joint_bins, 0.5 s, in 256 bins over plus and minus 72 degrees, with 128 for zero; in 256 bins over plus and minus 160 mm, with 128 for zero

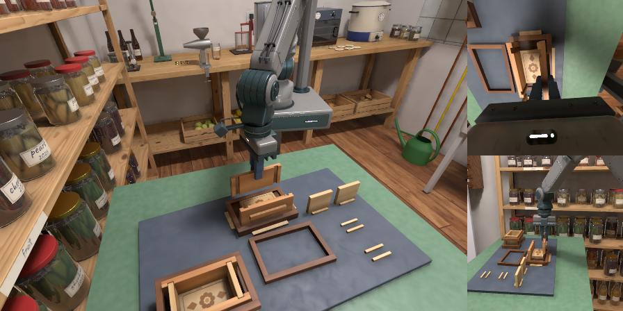R joints -3 36 -26 101 20 48 39, 560 -144 128, 0 -1 -100, -95 -32 0, 11. Torso joints 479. Base. Camera 1031 -204 516, -82 1 -57, 4 100 -5

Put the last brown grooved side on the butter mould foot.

129 130 128 129 129 126 128 0 128 128 128 128
